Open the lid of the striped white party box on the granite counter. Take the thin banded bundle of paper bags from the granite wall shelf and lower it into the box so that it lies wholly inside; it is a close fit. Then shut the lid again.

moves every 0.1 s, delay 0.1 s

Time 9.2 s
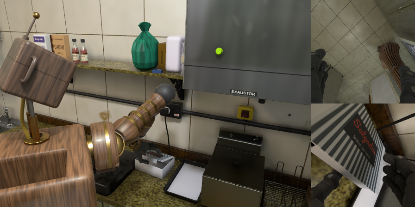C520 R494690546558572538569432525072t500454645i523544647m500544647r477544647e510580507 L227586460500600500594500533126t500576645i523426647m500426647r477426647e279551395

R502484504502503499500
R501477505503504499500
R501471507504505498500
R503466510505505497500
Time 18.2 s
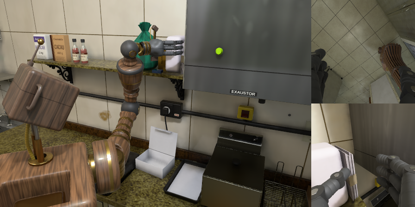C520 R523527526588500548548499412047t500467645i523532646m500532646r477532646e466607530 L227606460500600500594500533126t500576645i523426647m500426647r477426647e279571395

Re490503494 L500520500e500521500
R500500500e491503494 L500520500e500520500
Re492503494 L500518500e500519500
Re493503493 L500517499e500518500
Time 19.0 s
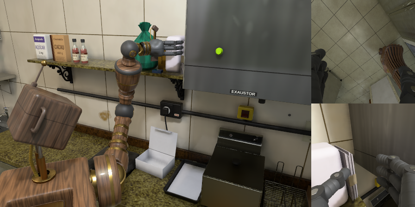C520 R523528526588500548548499412047t500467645i523532646m500532646r477532646e459608524 L227623460500600500594500533126t500576645i523426647m500426647r477426647e279588395

Re497503497 L500509499e500509500
R500501499 L500506499e500507500
L500503500
hold
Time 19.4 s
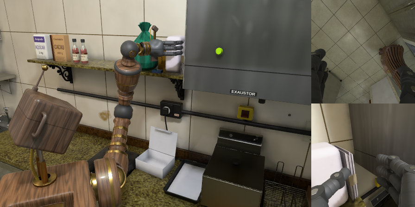C520 R523528526588500548548499412047t500467645i523532646m500532646r477532646e458609522 L227627460500600500594500533126t500576645i523426647m500426647r477426647e279592395

hold
hold
R503502502500494500500t500505500i500495500m500495500r500495500
R506503504499487501500
R508503503499484501500t500505500i500495500m500495500r500495500
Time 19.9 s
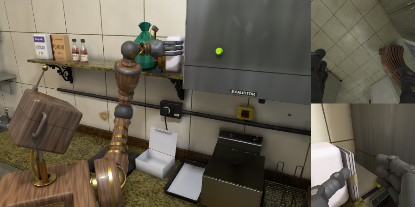C520 R523528526586500551551499414046t500468645i523531646m500531646r477531646e459609522 L227627460500600500594500533126t500576645i523426647m500426647r477426647e279592396

R508503502500483501500t500506500i500495500m500495500r500495500
R507503503500483501500t500503499i500499500m500499500r500499500
R506503504499484501500t500512497i500495499m500495499r500495499
R506503505499484501500t500504499i500499500m500499500r500499500
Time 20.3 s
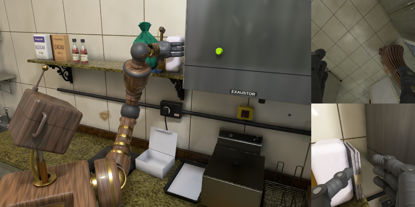C520 R526529528571502571571500429034t500474645i523525646m500525646r477525646e468606519 L227627460500600500594500533126t500576645i523426647m500426647r477426647e279592396

R506503505499483501500t500510497i500495499m500495499r500495499
R507503505499483501500t500496502i500500501m500500501r500500501
R508502505500485500500t500496502
R509502509500491500500
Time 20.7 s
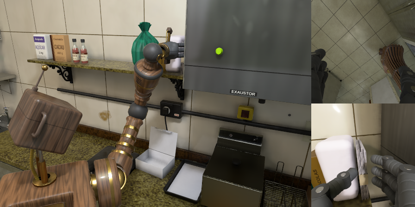C520 R528531531551504586586500449024t500481643i523522646m500522646r477522646e479605515 L227627460500600500594500533126t500576645i523426647m500426647r477426647e279592396

R508501514
R506500515
R504499512t500499500
R504500508
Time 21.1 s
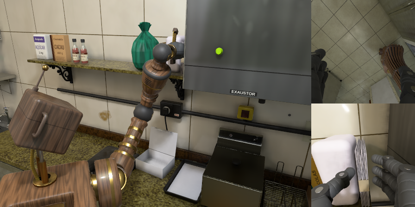C520 R531531537544504590590500456030t500476645i523524647m500524647r477524647e484606515 L227627460500600500594500533126t500576645i523426647m500426647r477426647e279592396

R505500507
R505500508t500498500
R505500509
R504501510
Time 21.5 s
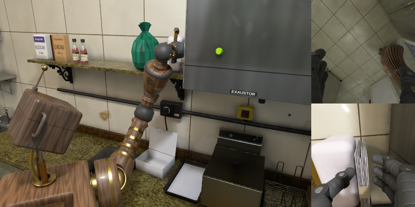C520 R533531540544504590590500456030t500476645i523524647m500524647r477524647e485607515 L227627460500600500594500533126t500576645i523426647m500426647r477426647e279592396

R504501510
R504501508
R503500506
R502500504t500498501
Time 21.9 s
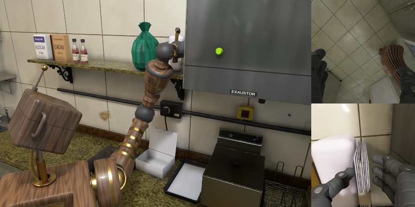C520 R534531543544504590590500456030t500476645i523524647m500524647r477524647e486608515 L227627460500600500594500533126t500576645i523426647m500426647r477426647e279592396

R502500503
R501500502
Rt500498500
hold
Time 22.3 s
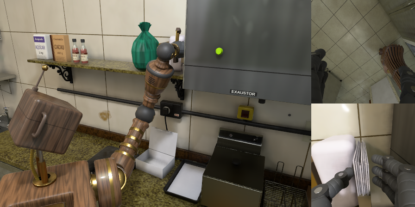C520 R535531544544504590590500456031t500475645i523524647m500524647r477524647e486608515 L227627460500600500594500533126t500576645i523426647m500426647r477426647e279592396

hold
R500500500t500505500i500494500m500494500r500494500
hold
Rt500506500i500494500m500494500r500494500
Rt500506500i500494500m500494500r500494500
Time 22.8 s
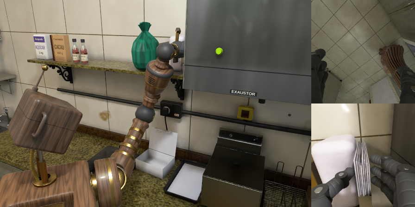C520 R535531545544504590590500456028t500475645i523521647m500521647r477521647e486608515 L227627460500600500594500533126t500576645i523426647m500426647r477426647e279592396

Rt500506500i500494500m500494500r500494500
Rt500501499i500498499m500498499r500499499
Rt500511495i500494497m500494497r500494497
Rt500522489i500489495m500489495r500489495
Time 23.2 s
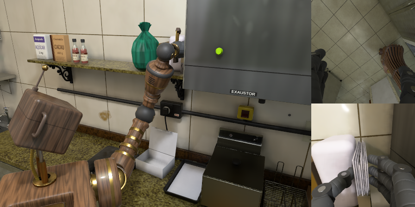C520 R535531545544504590590500456019t500480646i523516647m500516647r477516647e486608515 L227627460500600500594500533126t500576645i523426647m500426647r477426647e279592396

Rt500529485i500485494m500485494r500485494
Rt500527486
R499499499
Rt500525487
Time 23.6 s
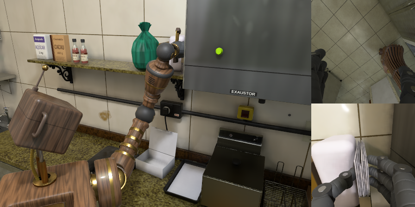C520 R535531545544504590590500456013t500484643i523514646m500514646r477514646e486608515 L227627460500600500594500533126t500576645i523426647m500426647r477426647e279592396

hold
hold
R497495494
R494490486
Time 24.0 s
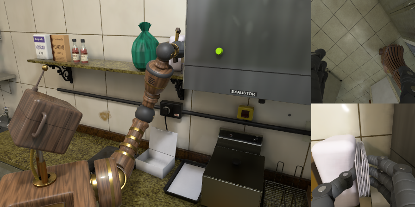C520 R535531545544504590590500456013t500484643i523514646m500514646r477514646e486608515 L227627460500600500594500533126t500576645i523426647m500426647r477426647e279592396

R490489475
R487490467
R490488468501505498500
R493487473501511496500
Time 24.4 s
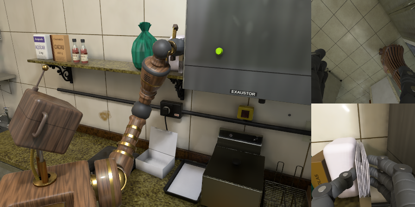C520 R530527533545504589589499455013t500484643i523515646m500514646r477514646e482602512 L227627460500600500594500533126t500576645i523426647m500426647r477426647e279592396

R491494478498516495500t500524488i500485494m500485494
R487502481495519494500
R480510482493521494500
R473517483492523495500
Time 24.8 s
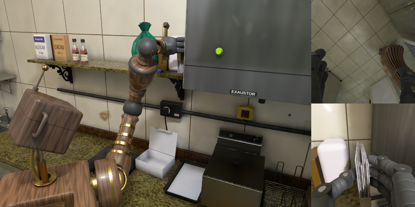C520 R528525524563503578578492438013t500484643i523515646m500514646r477514646e471599514 L228627460500600500594500533126t500576645i523426647m500426647r477426647e279592395

R466524486491523496500
R461529490491522498500
R461529494492519499500
R466525497493516499500
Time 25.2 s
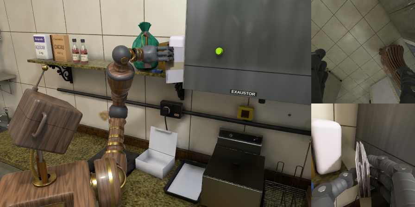C520 R512537517587507549550477416013t500484643i523515646m500514646r477514646e452608522 L227627460500600500594500533126t500576645i523426647m500426647r477426647e279592395

R481514498496509500500
R495504499499503500500
R502500498500501500500
hold
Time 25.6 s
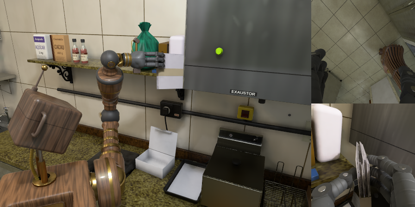C520 R504542516592509539540473412013t500484643i523515646m500514646r477514646e441616525 L227627460500600500594500533126t500576645i523426647m500426647r477426647e279592396

hold
L499499500
Re500500502 L499497500e500497500
Re501500503 L500494499e500494499
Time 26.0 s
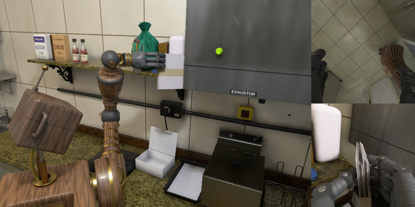C520 R505542516592509539540473412013t500484643i523515646m500514646r477514646e441616525 L227627460500600500594500533126t500576645i523426647m500426647r477426647e279592396

R501500499i500484493e501500504 L501491499e499492499
Re501500505 L501489499e500490500
Re502499506 L500487499e500487500
Re502499506 L499486500e499485500
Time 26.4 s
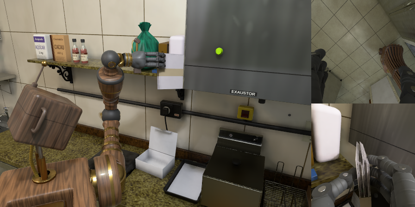C520 R505542516592509539540473412013t500484643i523515646m500514646r477514646e441615526 L228623460500600500594500533126t500576645i523426647m500426647r477426647e279589396

Re502499507 L499484500e500484500
R500501499e503498506 L500483499e500482500
Re504498507 L501481499e500481499
Re504498506 L501479499e500480500
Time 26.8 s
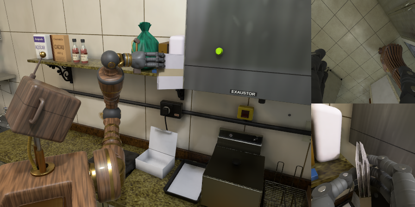C520 R505543516592509539540473412013t500484643i523515646m500514646r477514646e442614529 L227615460500600500594500533126t500576645i523426647m500426647r477426647e279582396

Re504498506 L500478499e500480501
Re504498505 L500479500e500480501
Re505498505 L499479500e501480501
Rt500523489e505498504 L499479500e501480501
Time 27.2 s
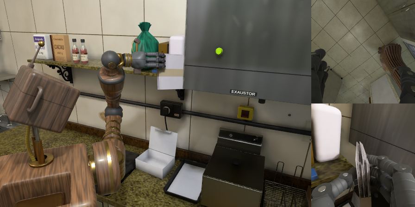C520 R505543516592509539540473412013t500484643i523515646m500514646r477514646e444614532 L228606460500600500594500533126t500576645i523426647m500426647r477426647e279572396

Re506498504 L500479499e501480501
Re506498504 L501479499e500480500
Re507498503 L500480499e500480499
R500498499e507498503 L500481499e499481499
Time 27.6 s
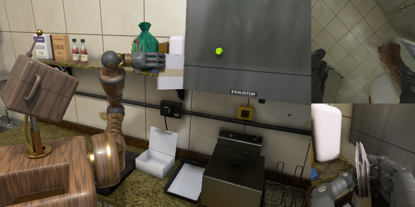C520 R505543516592509539540473412013t500484643i523515646m500514646r477514646e446613534 L227597460500600500594500533126t500576645i523426647m500426647r477426647e280563396

Re508498502 L500483500e499482498
Re508499502 L500485500e498483498
Re508499501 L500487499e499486498
Re506499501 L500489499e499489499
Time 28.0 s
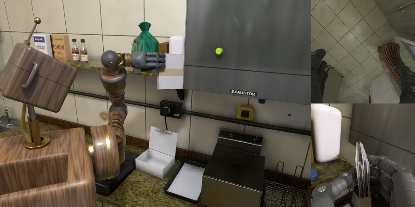C520 R505542516592509539540473412013t500484643i523515646m500514646r477514646e450612535 L227590460500600500594500533126t500576645i523426647m500426647r477426647e279555396

L500491499e500491500
L500493499e500494501
R500498499 L500495500e500496501
hold
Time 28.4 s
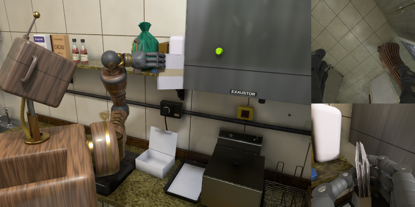C520 R505543516592509539540473412013t500484643i523515646m500514646r477514646e452612535 L228586460500600500594500533126t500576645i523426647m500426647r477426647e279551395

hold
R500499500
hold
hold
R494516496499505499500i500483492
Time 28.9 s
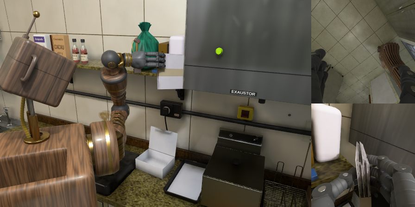C520 R505543516592509539540473412013t500484643i523515646m500514646r477514646e452612535 L228585460500600500594500533126t500576645i523426647m500426647r477426647e279551395

R488534493499510499500
R485545495499512500500 L499500500
R484550498498512501500
R485552503497510501500
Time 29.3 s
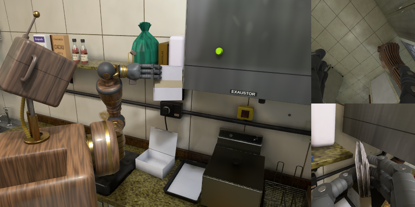C520 R500558513596510525527471408013t500484643i523514646m500514646r477514646e446628533 L227585460500600500594500533126t500576645i523426647m500426647r477426647e279551395

R487554508496507501500
R488556514496504501500
R489557518495503500500
R490558521495500500500
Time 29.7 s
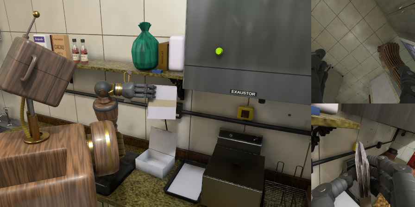C520 R494583518598512516519466408013t500484643i523514646m500514646r477514646e442658522 L227585460500600500594500533126t500576645i523426647m500426647r477426647e279551395

R490559523495498500500
R491559523496495499500
R493559523496492498500
R496559523496489497500
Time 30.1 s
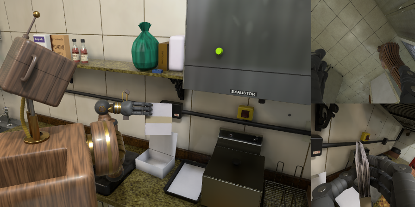C520 R490610529597511520522459411013t500484643i523514646m500514646r477514646e446683501 L227585460500600500594500533126t500576645i523426647m500426647r477426647e279551395

R498559524496486497500
R500560523496483497500
R501559522496480496500
R501556520497478496500
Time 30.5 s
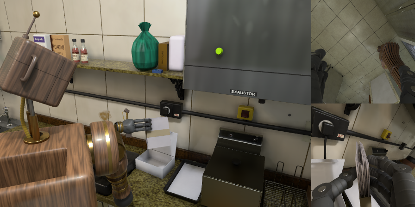C520 R489637540591508540539452421013t500484643i523514646m500514646r477514646e460698473 L227585460500600500594500533126t500576645i523426647m500426647r477426647e279551396

R500552518497476497500
R500542515497478497500
R501530513498482497500
R501521511498485497500
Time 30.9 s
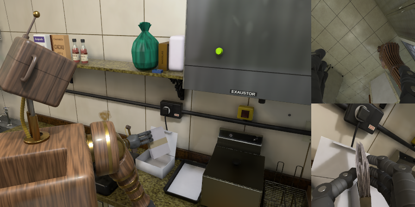C520 R489659548574506567559447440013t500484643i523514646m500514646r477514646e488696450 L228585460500600500594500533126t500576645i523426647m500426647r477426647e279551396

R501515509498488498500
R500507506499494499500t500522490m500485493
R499501502500498499500
hold
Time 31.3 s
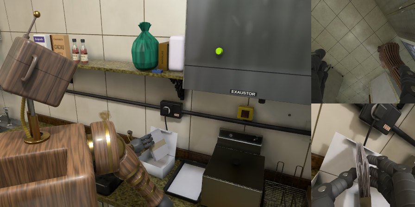C520 R489665552564506577566444450013t500484643i523514646m500514646r477514646e506687446 L228585460500600500594500533126t500576645i523426647m500426647r477426647e279551395

hold
hold
hold
R501498500
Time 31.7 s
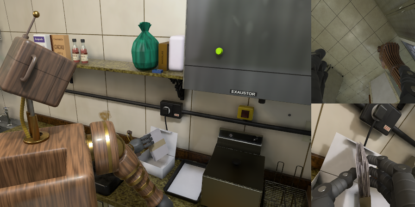C520 R488664551563505577566444450013t500484643i523514646m500514646r477514646e506687446 L227585460500600500594500533126t500576645i523426647m500426647r477426647e279551395

R501498500
hold
R500498499
hold
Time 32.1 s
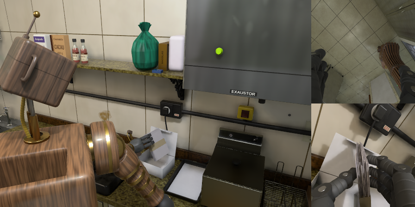C520 R489664552563505577566444450013t500484643i523514646m500514646r477514646e507686446 L228585460500600500594500533126t500576645i523426647m500426647r477426647e279551395

hold
R503506503501500501500
R506512506501500502500
R506512505
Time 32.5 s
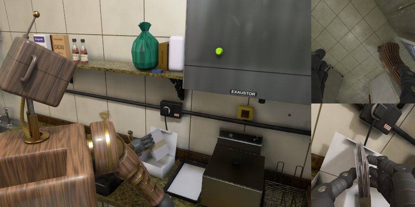C520 R489666553563506577567445449013t500484644i523514646m500514646r477514646e507686446 L227585460500600500594500533126t500576645i523426647m500426647r477426647e279550395

R504511503500501501500
R502509502
R502507502
R502504502
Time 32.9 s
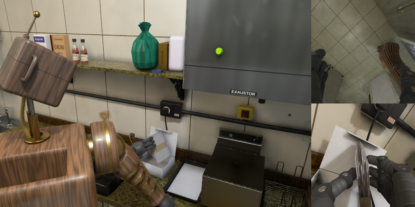C520 R491671554564507577567447449013t500484644i523514646m500514646r477514646e508686446 L228585460500600500594500533126t500576645i523426647m500426647r477426647e279551395

R503502503
R503501503
R503502501
R501504499
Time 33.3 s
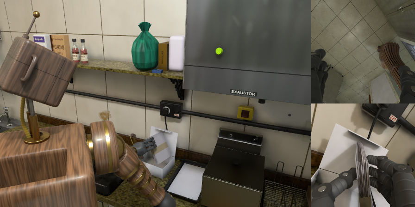C520 R492672556564507577567447449013t500484644i523514646m500514646r477514646e509685446 L228585460500600500594500533126t500576645i523426647m500426647r477426647e279551395

R500507497500499499500
R500509496501499498500
R500510495502499498500
R501514493503498498500
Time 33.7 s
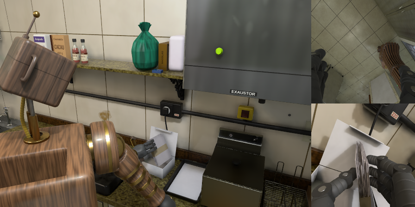C520 R493676555563505577567446449013t500483644i523514646m500514646r477514646e508685443 L227585460500600500594500533126t500576645i523426647m500426647r477426647e279551395

R502516492503498498500
R503517491503498498500
R503517492504497498500
R504515493503498498500
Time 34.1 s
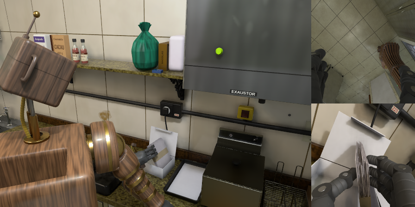C520 R493682552561501579567446449013t500483644i523514646m500514646r477514646e507685436 L228585460500600500594500533126t500576645i523426647m500426647r477426647e279550395

R504513495502499498500
R503510497
R502507497501499499500
R500503498
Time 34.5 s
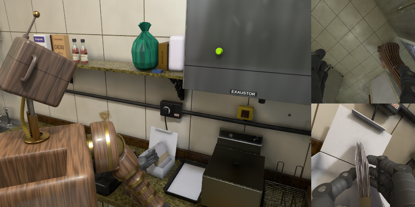C520 R495689549559497581567447449013t500483644i523514646m500514646r477514646e507685431 L227585460500600500594500533126t500576645i523426647m500426647r477426647e279550395

R500501499
hold
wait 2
R500499500t500522490i500482491
hold
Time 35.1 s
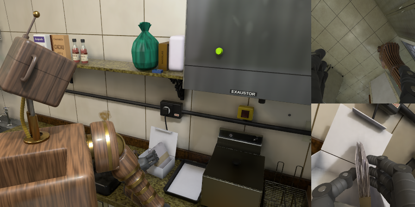C520 R495690549559497581567447449013t500483644i523514646m500514646r477514646e507685430 L227585460500600500594500533126t500576645i523426647m500426647r477426647e279550395

hold
R499500500
hold
hold
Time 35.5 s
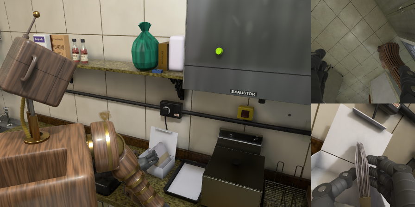C520 R495690549559497581567447449013t500483644i523514646m500514646r477514646e507685430 L227585460500600500594500533126t500576645i523426647m500426647r477426647e279551395

hold
R505495497499501500500t500512496i500491496m500492497r500493498
R509492494498503501500t500500501i500499500m500499500r500499500
R510491494497504502500t500499500i500501500m500502500r500502500
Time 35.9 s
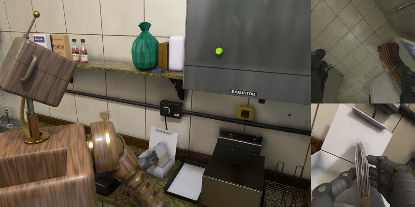C520 R495690549559497581567447449013t500483644i523514646m500514646r477514646e508684431 L227585460500600500594500533126t500576645i523426647m500426647r477426647e279551395

R509491495496505502500t500498500i500502500m500503500r500503500
R509490496495506503500t500498499i500503500m500504500r500504500
R509489498493507504500t500493499i500508499m500509500r500510500
R507490500493507504500t500483499i500516499m500517500r500517500
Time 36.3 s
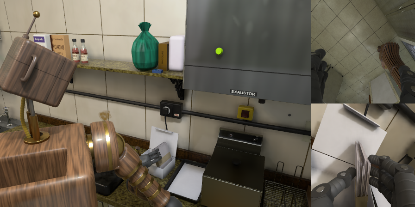C520 R500685547565505576566446447021t500478645i523519647m500517646r477516646e516678435 L227585460500600500594500533126t500576645i523426647m500426647r477426647e279551395

R504493501493507504500t500471499i500526499m500523500r500523500
R502495503493506504500t500469499i500527500m500527500r500527500
R501496505493506504500t500473499i500526500m500527500r500527500
R500496506493506504500t500481499
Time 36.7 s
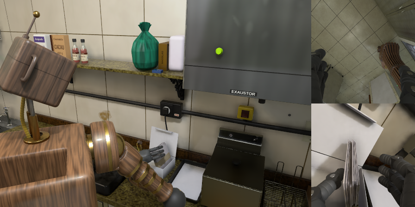C520 R502682547571517568564444447068t500454644i523542646m500540647r477540647e519676444 L227585460500600500594500533126t500576645i523426647m500426647r477426647e279551395

R500497507493506504500t500484499
R500497506494505504500t500489499i500503500
R501498505495504503500
R501499504497503502500t500497500
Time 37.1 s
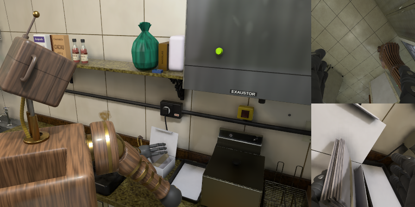C520 R502681549575527560563443447106t500435644i523558646m500558647r477557646e515679452 L227585460500600500594500533126t500576645i523426647m500426647r477426647e279551395

R501499502498502501500t500499500
R501499501t500501501
Rt500503501
Rt500505501
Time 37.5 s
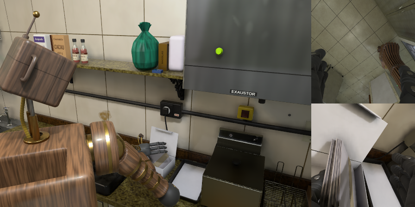C520 R502681551577531556562442448111t500430643i523559647m500558647r477558646e514680456 L227585460500600500594500533126t500576645i523426647m500426647r477426647e279551395

Rt500505501
R500500501499500501500t500506501
R500502505497501502500t500506502
R501504510494502503500
R500506513492502504500t500505501
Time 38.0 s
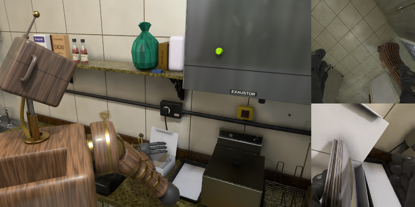C520 R502682552577533555563441449105t500436644i523559647m500558647r477558646e513680457 L227585460500600500594500533126t500576645i523426647m500426647r477426647e279551395

R498508515492501504500
R498510516492500503500
R498510516492498503500
R497511514493496504500
